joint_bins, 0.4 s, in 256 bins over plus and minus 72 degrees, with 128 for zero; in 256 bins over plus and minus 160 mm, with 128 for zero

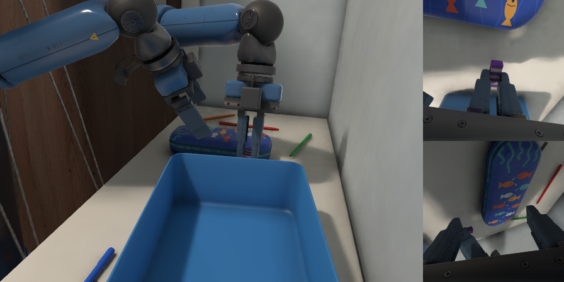R joints -8 -14 126 22 -82 4, 428 -87 114, 42 42 -80, -20 91 37, 94. L joints -34 32 66 10 -92 -64, 524 -133 63, -2 -20 -98, 99 -15 1, 14. Torso joints 654. Base. Camera 506 -757 317, -7 93 -36, 99 9 4

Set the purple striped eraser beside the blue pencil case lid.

128 128 128 128 128 128 255 127 133 106 128 144 127 0 128 128 128 128
